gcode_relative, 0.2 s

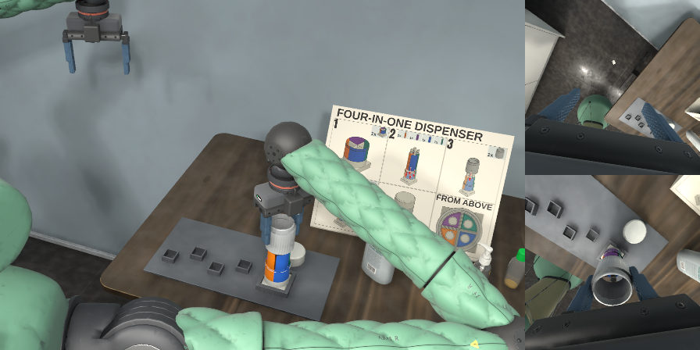R 447 -472 899, 0 0 -100, 44 -90 0, 59. L 794 -74 1095, 0 0 -100, 0 -100 0, 110. Camera -445 -336 1661, 82 -8 -57, -6 -100 5

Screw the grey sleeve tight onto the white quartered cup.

T1 G91 G1 X-0.7 Y0.1 Z-25.0 A0.0 B0.0 C0.0 S48.9
T2 G91 G1 X0.0 Y-0.2 Z0.0
